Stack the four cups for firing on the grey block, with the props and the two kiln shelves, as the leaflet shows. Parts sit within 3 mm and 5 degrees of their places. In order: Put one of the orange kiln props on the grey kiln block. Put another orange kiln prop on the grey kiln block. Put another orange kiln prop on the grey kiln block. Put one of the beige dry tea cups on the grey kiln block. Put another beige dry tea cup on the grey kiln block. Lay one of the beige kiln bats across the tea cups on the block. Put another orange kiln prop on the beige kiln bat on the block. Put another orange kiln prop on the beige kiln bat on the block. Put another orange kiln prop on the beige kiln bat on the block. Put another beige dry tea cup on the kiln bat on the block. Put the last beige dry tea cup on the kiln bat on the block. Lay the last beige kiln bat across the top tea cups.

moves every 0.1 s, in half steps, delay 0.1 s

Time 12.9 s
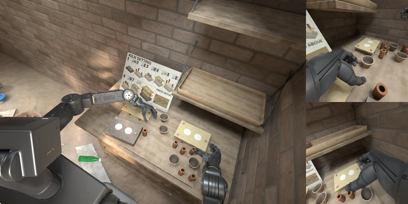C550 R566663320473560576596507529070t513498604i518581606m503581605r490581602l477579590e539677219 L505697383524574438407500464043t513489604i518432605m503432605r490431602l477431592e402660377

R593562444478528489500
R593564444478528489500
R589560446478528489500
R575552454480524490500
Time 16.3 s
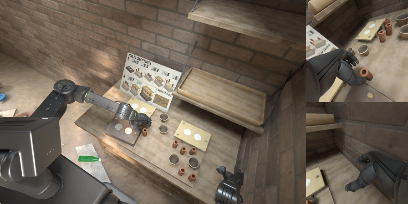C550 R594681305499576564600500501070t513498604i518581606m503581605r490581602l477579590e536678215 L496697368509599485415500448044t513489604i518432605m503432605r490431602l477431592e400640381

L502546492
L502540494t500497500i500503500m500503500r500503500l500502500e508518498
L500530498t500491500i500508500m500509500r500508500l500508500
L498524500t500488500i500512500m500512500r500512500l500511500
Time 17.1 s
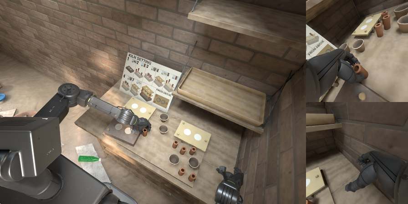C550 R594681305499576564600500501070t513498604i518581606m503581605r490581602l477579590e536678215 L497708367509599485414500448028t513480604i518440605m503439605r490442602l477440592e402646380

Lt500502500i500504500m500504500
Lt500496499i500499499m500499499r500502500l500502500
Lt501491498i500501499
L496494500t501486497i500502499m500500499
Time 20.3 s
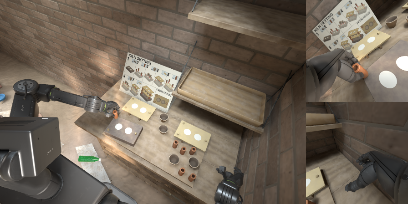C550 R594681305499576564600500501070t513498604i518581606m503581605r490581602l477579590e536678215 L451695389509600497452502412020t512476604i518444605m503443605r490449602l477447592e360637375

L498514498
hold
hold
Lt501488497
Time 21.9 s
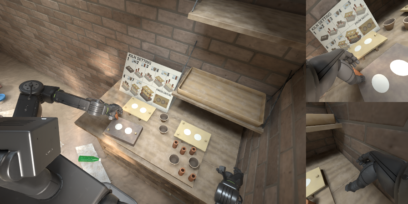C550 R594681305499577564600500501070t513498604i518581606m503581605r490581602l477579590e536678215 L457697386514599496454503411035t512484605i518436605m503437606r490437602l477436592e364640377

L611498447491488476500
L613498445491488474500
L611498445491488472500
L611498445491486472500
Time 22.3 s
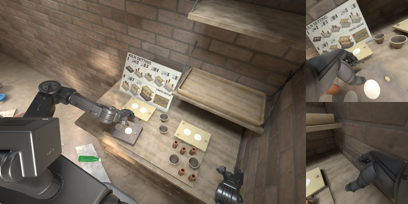C550 R594681305499577564600500501070t513498604i518581606m503581605r490581602l477579590e536677214 L477697377529595492462504408043t512488605i518433605m503432606r490432602l477431592e381643381

L611498447489486472500e604540491
L613500447491486472500e604538485
L613500447491488472500e603536477
L611500445491488472500e601540469
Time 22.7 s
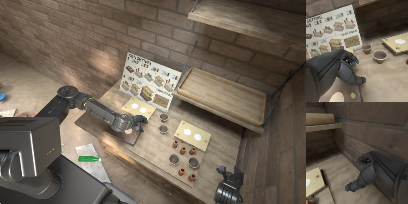C550 R594681305499577564600500501070t513498604i518581606m503581605r490581602l477579590e536677214 L498697367544589489470504405043t512489605i518433605m503432606r490432602l477431592e400650380

L611498445491488472500e601540461
L611500445491486472500e599542454
L611500445491486474500e599540446
L607498447491486474500e591536442
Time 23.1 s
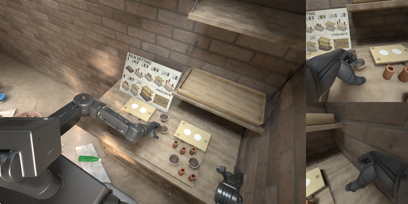C550 R594681305499577564600500501070t513498604i518581606m503581605r490581602l477579590e536677214 L519697358559580488478502402043t512489605i518433605m503432606r490432602l477431592e418656374

L591498456493490476500e577528446
L569500464496492480500e559524453
L540500481498494488500e533512471
L516498492
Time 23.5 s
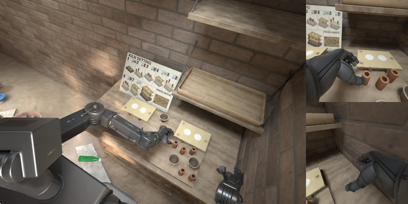C550 R594681305499576564600500501070t513498604i518581606m503581605r490581602l477579590e536677214 L536697350569571489484500401043t512489605i518433605m503432606r490432602l477431592e432662364

L502498498
hold
hold
L512516498
L524534497500502500500
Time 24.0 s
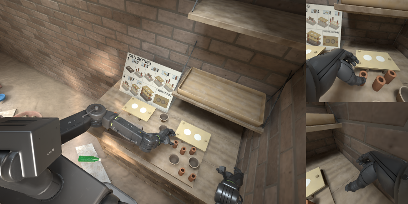C550 R594681305499576564600500501070t513498604i518581606m503581605r490581602l477579590e536677214 L537697350570570490485500401043t512489605i518433605m503432606r490432602l477431592e434662362

L524544495e517532472
L516544496t501496500i500503500m500504499r500503500l500501500e509540472
L506536498t501490500i500508500m500509499r500509500l500507500e503536478
L502528498t500488500i500512500m500513500r500512500l500510500
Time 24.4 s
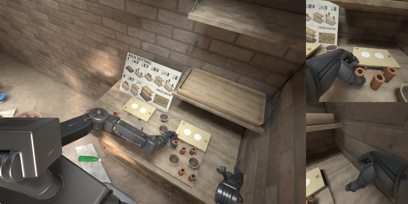C550 R594681305499576564600500501070t513498604i518581606m503581605r490581602l477579590e536677214 L541704349570571489485500401042t512488605i518433605m503433606r490433602l477431592e437667358

L498516500t500497499i500501500m500501500r500505500l500506499
L498508500t500492498i500503499m500501499r500505500l500506499
Lt501487497i499505499m500502499r500504500l500505500
Lt501486497i499508499m500505499r500503500l500503500
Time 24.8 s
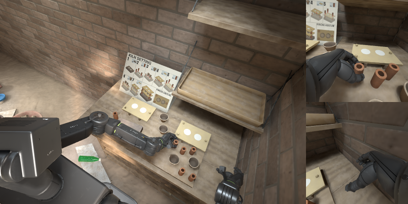C550 R594681305499576564600500501070t513498604i518581606m503581605r490581602l477579590e536677214 L542708349570571489485500401027t513479604i518440605m503440605r489442602l477440592e437670357

Lt501490498r500502500l500502500
Li500507499m501505499r500502500l500502500
Li500507498
L494494500t500490497m500505499l500502500
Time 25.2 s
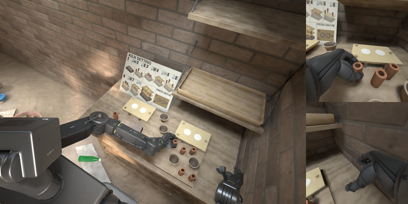C550 R594681305499576564600500501070t513498604i518581606m503581605r490581602l477579590e536677214 L542708349570571489485500401020t513475604i517443605m503441605r490446602l477444592e437670356

L474478505t500489497m500505499r500501500
L450460509500502500500
L418452518500508502500e431480560
L395452523502516502500e408474572
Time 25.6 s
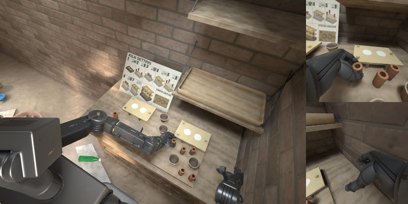C550 R594681305499576564600500501070t513498604i518581606m503581605r490581602l477579590e536677214 L538705350570571489485500401020t512475604i518443605m503441605r489447603l477446592e434670359

L381458527502520502500e388470575
L375464527502522502500e378470565
L375470527500522504500e369468555
L373472525502524504500e363466543
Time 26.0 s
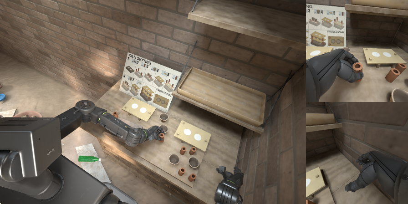C550 R594681305499576564600500502070t513498604i518581606m503581605r490581602l477579590e536677214 L516697355567572482473501404020t512475604i518443605m503441605r489447603l477446592e409664374

L373476525502524504500e359462534
L371478527502524504500e354458520
L371480527500522504500e350454508
L371482527500522502500e346452492
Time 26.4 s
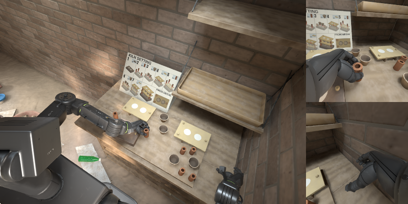C550 R594681305499576564600500502070t513498604i518581606m503581605r490581602l477579590e536677214 L496693359563573475461502408020t512475604i518443605m503441605r489447603l477446592e390659379

L371484527502522502500e345446478
L371486527502522502500
L369490527502524504500
L369494525500522504500t502489497i500506499m500506498
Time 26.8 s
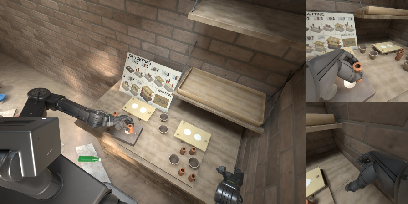C550 R594681305499576565600500502070t513498604i518581606m503581605r490581602l477579590e536677214 L473690363559574468450502414020t512475604i518443605m503441605r489447603l477446592e363650375

L371498525500520502500
L379506525500514502500
L402516520
L430524516500504500500
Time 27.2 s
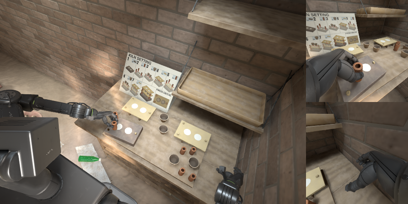C550 R594681305499576564600500501070t513498604i518581606m503581605r490581602l477579590e536677214 L450690368553576461440501420020t513475604i518443605m503442605r490447602l477446592e339642362

L462520509
hold
hold
L498498498
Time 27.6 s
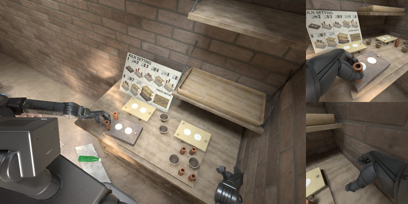C550 R594681305499576564600500501070t513498604i518581606m503581605r490581602l477579590e536677214 L441694370552575460438501421020t513475604i518443605m503442605r490447602l477446592e333642356

hold
L498500496
L498504490
L498510484
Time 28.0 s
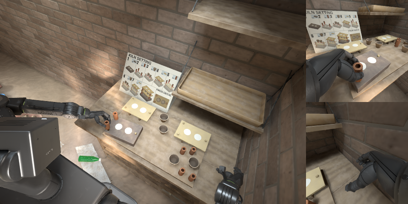C550 R594681305499576564600500501070t513498604i518581606m503581605r490581602l477579590e536677214 L441694370552576460438501421020t513475604i518443605m503442605r490447602l477446592e333642356

L498518486
L498522490
L498516496
hold
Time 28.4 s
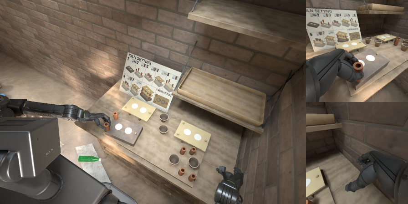C550 R594681304499576564600500501070t513498604i518581606m503581605r490581602l477579590e536677214 L441697367552575460438502421019t515475604i518444605m503442605r489447602l477446592e333643356

L498506500t498488497m501504499
hold
hold
L498504500
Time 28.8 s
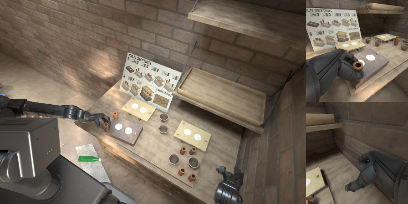C550 R594681305499576564600500501070t513498604i518581606m503581605r490581602l477579590e536677214 L441697367552575460438502421019t515475604i518444605m504442605r489447602l477446592e333643356

L500502502t496489496
L500504504
L502506504
L500510502
L500510500i499504499m500506499r500503499
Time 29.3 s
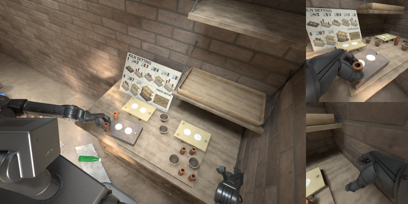C550 R594681305499576564600500501070t513498604i518581606m503581605r490581602l477579590e536677214 L441697368552576460438501421019t513475604i518444605m504441605r489447603l477446592e333643356

L498508498
L498508498
Lt501489497m500506498
hold
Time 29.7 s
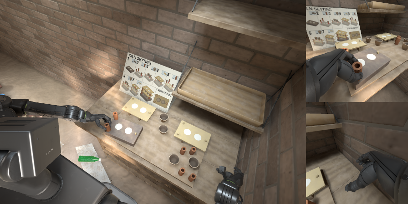C550 R594681304499576564600500501070t513498604i518581606m503581605r490581602l477579590e536677214 L442699368552576460438502421019t512475604i518444605m504441605r489446603l477446592e334643356

hold
Lt500492498i500503499m500504499r500503499
L498502500t499497500i500501500m500501500r500501500
Lt499500500i500499500m500499500r500499500l500499500
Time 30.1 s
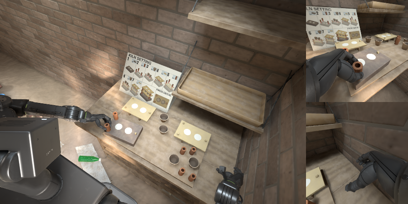C550 R594681305499576564600500501070t513498604i518581606m503581605r490581602l477579590e536677214 L442699368552576460438502422019t513475604i518444605m504442605r489447603l477446592e334643357

Lt499501500i500499500m500499500r500498500l500498500
Lt499502500i500498500m500498500r500497500l500497500
L502498498t500502500i500497500m500497500r500496500l500497500
L524490491t500507500i500494500m500494500r500493500l500493500
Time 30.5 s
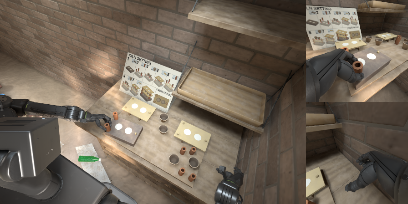C550 R594681305499577564600500501070t513498604i518581606m503581605r490581602l477579590e536677214 L442699368552576460438501421024t513477604i518442605m503440605r489445603l477444592e334644357

L554482485500498500500t500503500i500498500m500499500
L587482478500496500500t500508500i500494500m500495500r500490500l500490500e574518562
L611484471498494498500t500507500i500494500m500496500l500492500e600528574
L625486469m500496500e618538573
